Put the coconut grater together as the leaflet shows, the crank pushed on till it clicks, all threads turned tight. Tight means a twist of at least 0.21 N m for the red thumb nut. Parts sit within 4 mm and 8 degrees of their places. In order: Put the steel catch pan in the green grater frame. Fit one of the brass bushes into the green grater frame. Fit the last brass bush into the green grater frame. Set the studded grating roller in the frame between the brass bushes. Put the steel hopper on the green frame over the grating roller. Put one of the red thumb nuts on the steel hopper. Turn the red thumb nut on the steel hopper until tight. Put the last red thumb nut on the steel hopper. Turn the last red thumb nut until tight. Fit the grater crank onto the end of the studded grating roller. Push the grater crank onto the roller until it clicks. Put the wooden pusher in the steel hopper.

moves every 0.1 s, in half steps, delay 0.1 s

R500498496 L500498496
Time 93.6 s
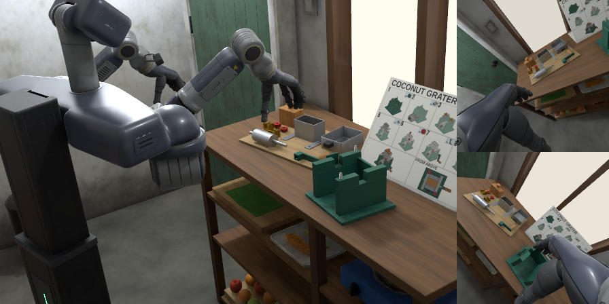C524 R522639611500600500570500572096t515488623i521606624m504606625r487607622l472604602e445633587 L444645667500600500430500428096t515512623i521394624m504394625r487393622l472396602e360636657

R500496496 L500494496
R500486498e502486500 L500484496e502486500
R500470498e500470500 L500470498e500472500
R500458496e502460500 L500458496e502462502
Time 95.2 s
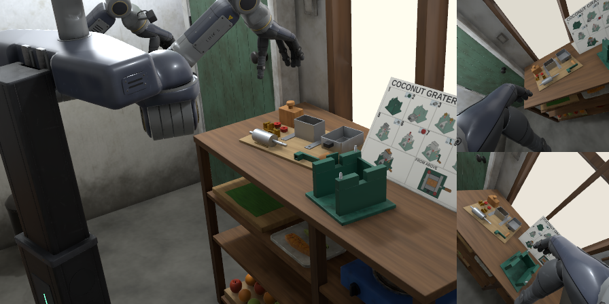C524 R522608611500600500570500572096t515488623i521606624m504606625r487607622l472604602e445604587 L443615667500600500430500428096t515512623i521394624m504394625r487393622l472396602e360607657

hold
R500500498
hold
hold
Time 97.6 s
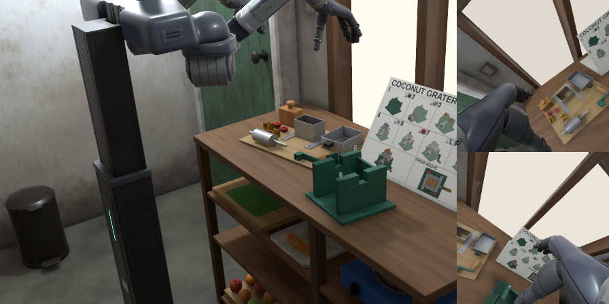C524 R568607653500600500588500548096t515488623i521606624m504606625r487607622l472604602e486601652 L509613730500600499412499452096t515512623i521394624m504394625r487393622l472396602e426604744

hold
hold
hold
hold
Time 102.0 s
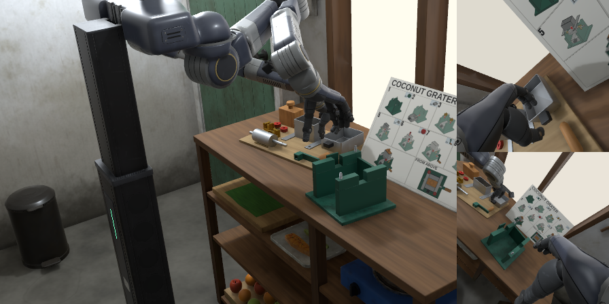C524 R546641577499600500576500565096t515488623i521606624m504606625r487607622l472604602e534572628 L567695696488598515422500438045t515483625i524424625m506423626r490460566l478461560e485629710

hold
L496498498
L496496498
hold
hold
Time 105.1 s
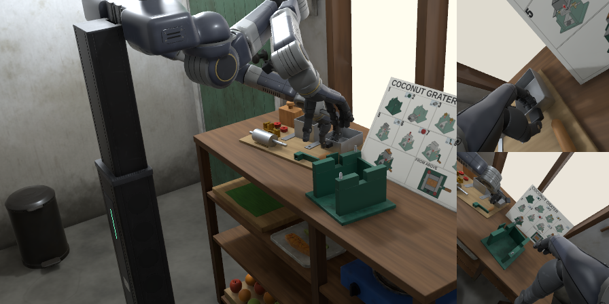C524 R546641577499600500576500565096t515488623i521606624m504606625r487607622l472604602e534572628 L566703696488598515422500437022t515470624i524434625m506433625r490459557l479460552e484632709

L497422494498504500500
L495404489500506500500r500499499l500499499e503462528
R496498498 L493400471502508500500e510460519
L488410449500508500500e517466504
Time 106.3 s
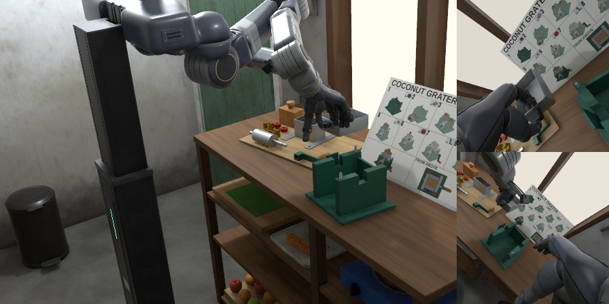C524 R546641577499600500576501565096t515488623i521606624m504606625r487607622l472604602e534572628 L559669651490598516413499450022t515470624i524434625m506433625r490457556l478458551e498620696

L478486396500508500500e526492429
L480488396500508500500e522492423
L480488398500508500500e517490422
L480488398500508500500e513488420
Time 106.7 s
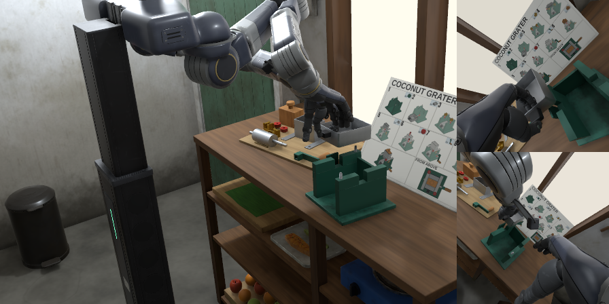C524 R546641577499600500576500565096t515488623i521606624m504606625r487607622l472604602e534572628 L555667628490598517410499456022t515470624i524434625m506433625r490457556l478458551e503618679

L479498402500508500500e507492419
L480510410500508498500e500498426
L488528443500506498500e495508452
L494542479500504500500e492518481
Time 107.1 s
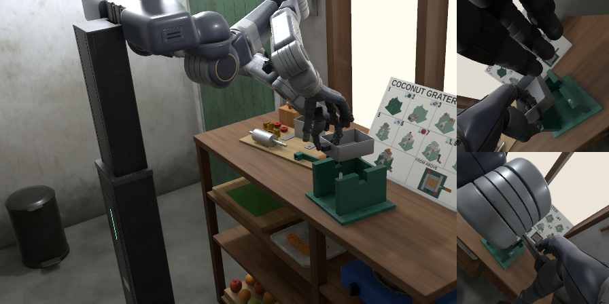C524 R546641577499600500576500565096t515488623i521606624m504606625r487607622l472604602e533572629 L552669609492598518408499461022t515470624i524434625m506433625r490457556l478458551e503618663

L496528498e496510498
L498508504e498504502
Le498504502
hold
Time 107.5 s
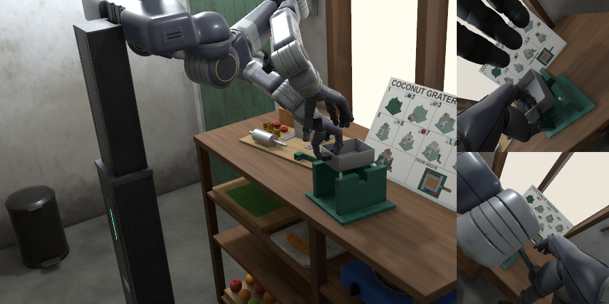C524 R546641577499600500576501565096t515488623i521606624m504606625r487607622l472604602e533572629 L552674609491598518408499462022t515470624i524434625m506433625r490457556l478458551e502619663

L496498498500500498500
L494498501501500492500
L492504503501500488500
L494522503501500492500
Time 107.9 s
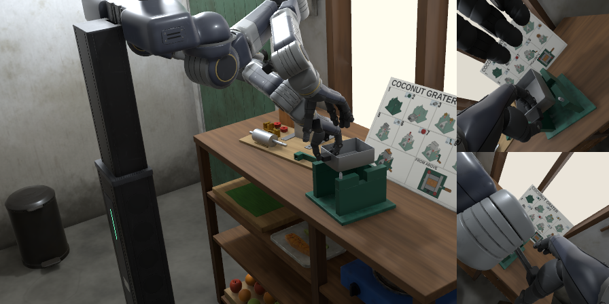C524 R546641577499600500576500565096t515488623i521606624m504606625r487607622l472604602e533572629 L551674609496598518408503462022t515470624i524434625m506433625r490457556l478458551e502621664

L496542500
L498556500e491518491
L498564500e491518491
L496570500
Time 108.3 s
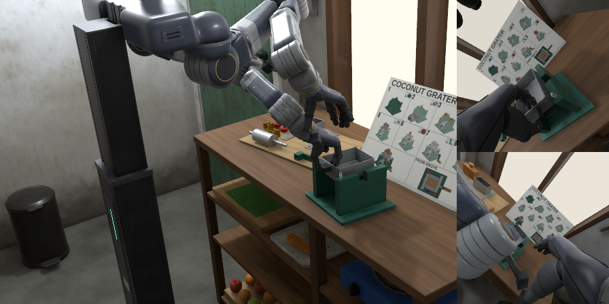C524 R546641577499600500576500565096t515488623i521606624m504606625r487607622l472604602e534572629 L551686609497598518408504462022t515470624i524434625m506433625r490457556l478458551e500625662

L496568500
L498562502
L498556502
L502540502
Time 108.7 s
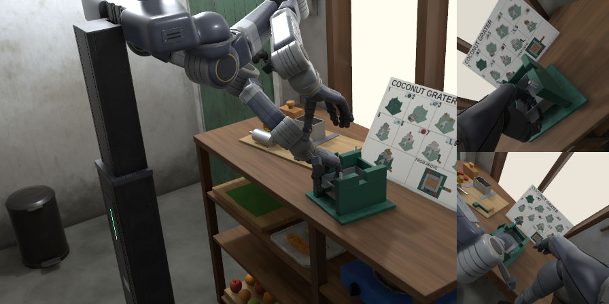C524 R546641577499600500576500565096t515488623i521606624m504606625r487607622l472604602e533572629 L551701609496598518408504462022t515470624i524434625m506433625r490457556l478458551e497631659

L506524503
hold
L498500502
hold
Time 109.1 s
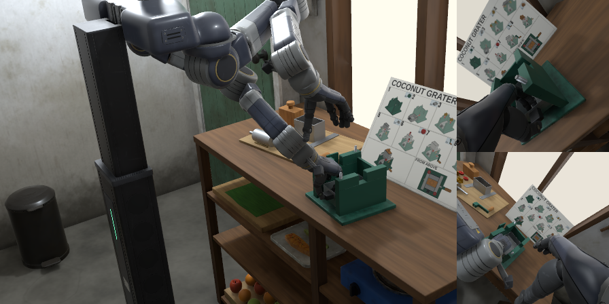C524 R546641577499600500576500565096t515488623i521606624m504606625r487607622l472604602e533572629 L553704609497598518408504462022t515470624i524434625m506433625r490457556l478458551e496632658

hold
Lt502486496i499508498m499508497
L498498500t501495499i500503499m500503499
Lt500501500i500499500m500499500
Lt500502500i500498500m500498500
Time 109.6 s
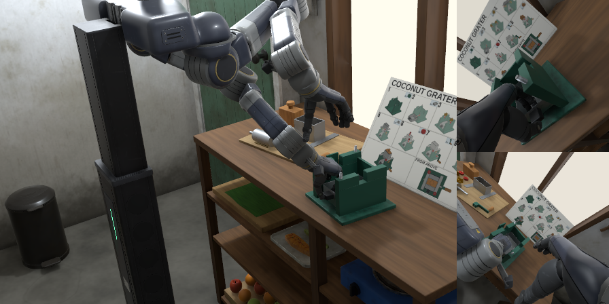C524 R546641577499600500576500565096t515488623i521606624m504606625r487607622l472604602e533572629 L553705609497598518408504462023t515471624i524433625m506433625r490457556l478458551e496632658

Lt500503500i500497500m500497500
Lt500503500i500497500m500497500
Li500498500m500498500
Lt500503500r500502504l500501504
Lr500501504l500501503
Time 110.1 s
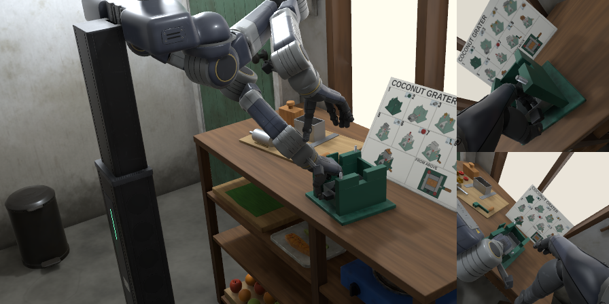C524 R546641577499600500576500565096t515488623i521606624m504606625r487607622l472604602e533572629 L553704609497598518408504462031t515475624i524429625m506429625r490457556l478459551e496632658

Lt500502500r500502507l501502506
Lr500500504l501500503
Li500499500r500500503l500500503
Lr500500502l500500502
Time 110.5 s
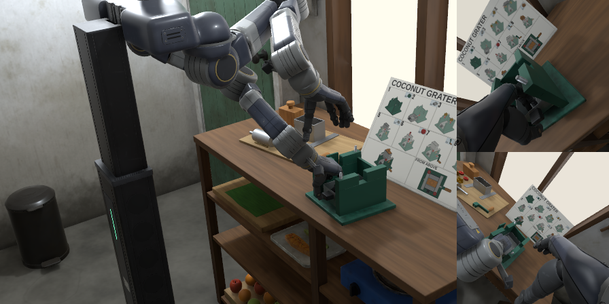C524 R546641577499600500576500565096t515488623i521606624m504606625r487607622l472604602e533572629 L553704609497598518408504462033t515477624i524429625m506429625r490459562l478460557e496632658

L498496502r500500502
L498474500
L498452500r500500501l501500501e513480513
L498444500r500501501e516476514
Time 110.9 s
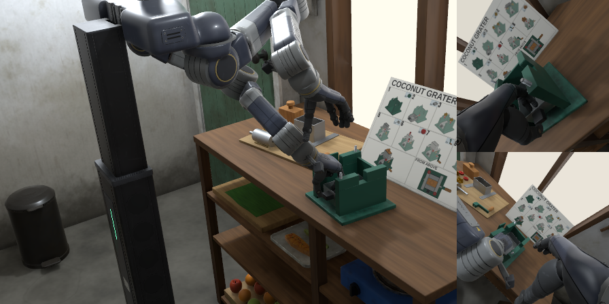C524 R546641577499600500576500565096t515488623i521606624m504606625r487607622l472604602e533572629 L553699609497598518408504462034t515477624i524429625m506429625r490459565l478460559e497630659

L498446500e513478511
L496466502r500501501
hold
hold
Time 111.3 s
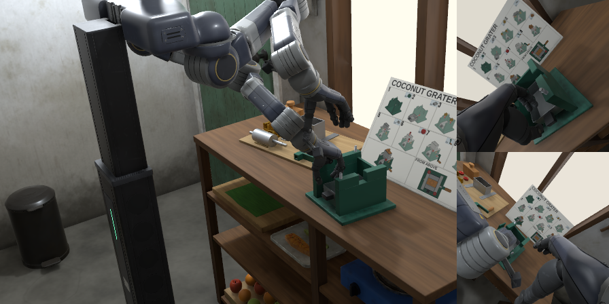C524 R546641577499600500576500565096t515488623i521606624m504606625r487607622l472604602e534572629 L553692609497598518408504462034t515477624i524428625m506429625r490460566l479460559e499627661

Ll500501500
hold
Lt500504501i499495501m500503498
L498498500t500515502i497484502m499517487
Lt500526501i496474501m499526469
Lt501529498i495473498m500523460
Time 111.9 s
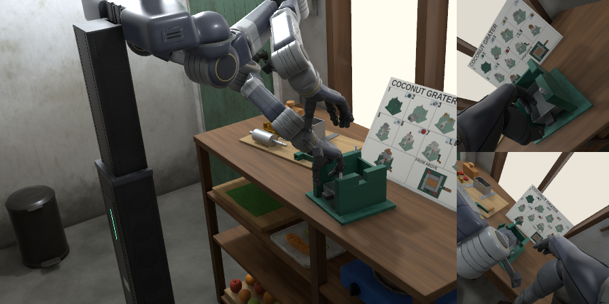C524 R546641577499600500576500565096t515488623i521606624m504606625r487607622l472604602e534572629 L553692609497598518408504462047t515491626i522412628m505447610r490460566l478461559e499627661

Lt501521497i494482496m501510468
Lt500511497i495492497m501501480
Lm500500491
Lm500500496
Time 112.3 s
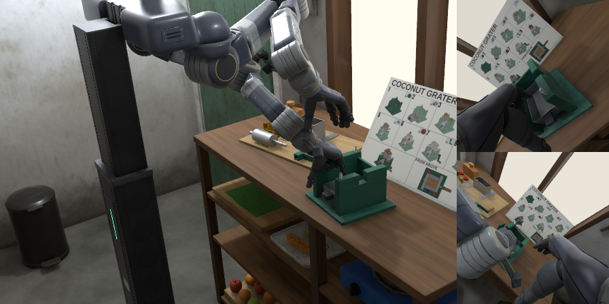C524 R546641577499600500576500565096t515488623i521606624m504606625r487607622l472604602e534572629 L553692609497598518408504462070t515511623i516397625m506456577r490460566l478461559e499627661

Lt500501500
hold
hold
hold
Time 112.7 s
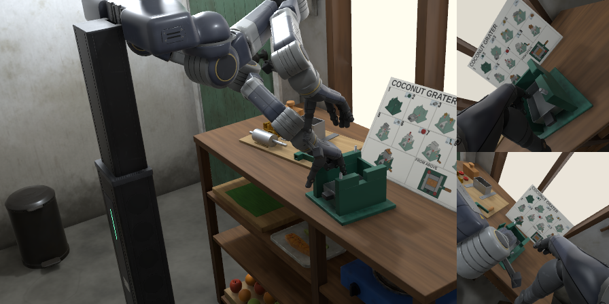C524 R546641577499600500576500565096t515488623i521606624m504606625r487607622l472604602e534572629 L553692609497598518408504462071t515513623i515397625m506457575r490460566l478461559e499627661

L496476500500492500500t500497501i500503501
L496450504498484500500t500489502i500511501
L494430523498478500500t500489501i500512500
L489428549498472498500t500488500i500510499
